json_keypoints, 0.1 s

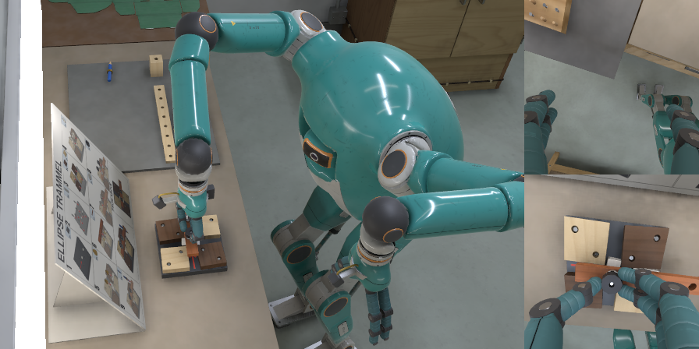R 504 77 68, 0 0 -100, -11 -99 0, 17, tips 0 -19 146, 12 16 146, -12 14 146. L 353 463 238, 0 0 -100, 0 -100 0, 126, tips 0 75 145, 12 -74 147, -12 -74 147. Base. Camera 929 986 1339, -37 -57 -73, -89 46 9
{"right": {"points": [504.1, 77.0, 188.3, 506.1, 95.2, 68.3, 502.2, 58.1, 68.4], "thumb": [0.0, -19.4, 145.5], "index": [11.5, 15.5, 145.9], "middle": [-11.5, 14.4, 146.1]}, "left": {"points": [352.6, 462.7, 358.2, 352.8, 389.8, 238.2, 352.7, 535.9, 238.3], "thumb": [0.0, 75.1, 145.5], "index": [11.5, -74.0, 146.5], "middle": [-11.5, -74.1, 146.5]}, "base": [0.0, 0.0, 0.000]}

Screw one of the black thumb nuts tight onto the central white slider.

{"right": {"points": [504.3, 77.0, 188.0, 506.1, 94.2, 68.0, 502.4, 59.1, 68.1], "thumb": [0.0, -19.4, 144.6], "index": [11.5, 15.5, 146.9], "middle": [-11.5, 14.4, 147.1]}, "left": {"points": [352.8, 462.7, 358.1, 352.9, 389.8, 238.1, 352.8, 535.9, 238.2]}, "base": [-0.1, -0.1, 0.000]}
